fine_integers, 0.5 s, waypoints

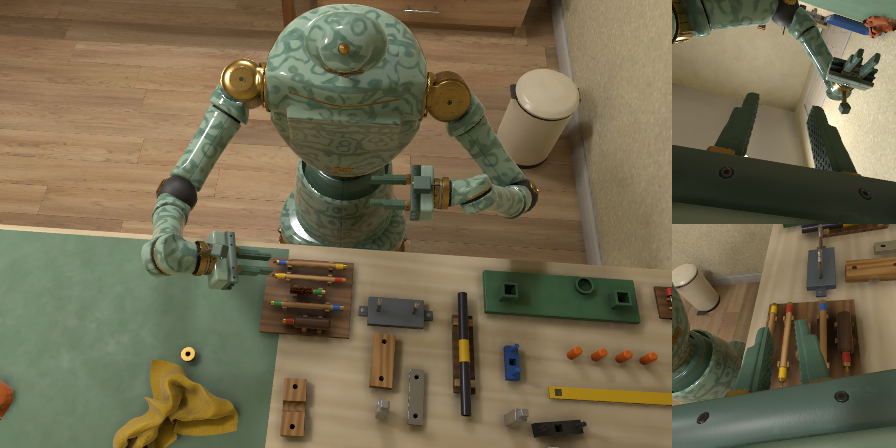R 573 -141 192, -20 84 -51, 97 22 -2, 22. L 414 84 252, -1 -100 -8, 100 0 -4, 46. Base. Camera 1042 39 1295, -46 -3 -89, -7 100 0
57311,-14108,19235,-13853,-17110,-7654,2170,41366,8373,25186,12525,12974,-12030,4567,0,0,0

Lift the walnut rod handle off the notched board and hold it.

62358,-11845,9098,-16780,-17190,-7906,2170,42171,9221,25691,12157,12221,-11932,4567,0,-3,1
